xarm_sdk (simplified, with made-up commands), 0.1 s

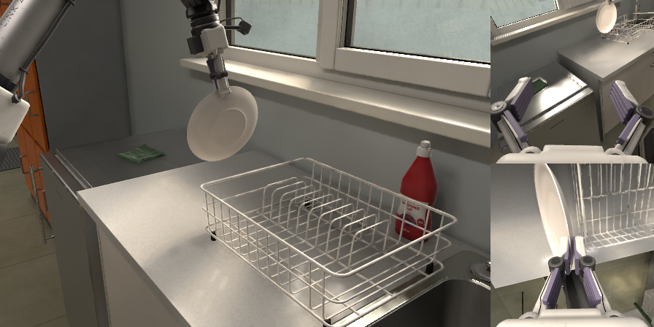R 572 -460 1219, -1 -26 -97, -67 -72 20, 4. L 519 369 1211, 38 -92 -7, -90 -35 -25, 96. Camera -359 -812 1417, 89 28 -36, 31 -95 0
right.set_servo_cartesian([572.3, -459.9, 1218.9, 168.4, -9.8, -40.8])
right.set_gripper_position(32)
left.set_servo_cartesian([518.7, 369.0, 1211.4, -105.3, -74.9, -142.9])
left.set_gripper_position(850)

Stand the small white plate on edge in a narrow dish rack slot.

right.set_servo_cartesian([557.8, -505.3, 1249.5, 166.2, -13.2, -40.4])
right.set_gripper_position(0)
left.set_servo_cartesian([518.2, 369.0, 1211.6, -105.4, -74.8, -142.8])
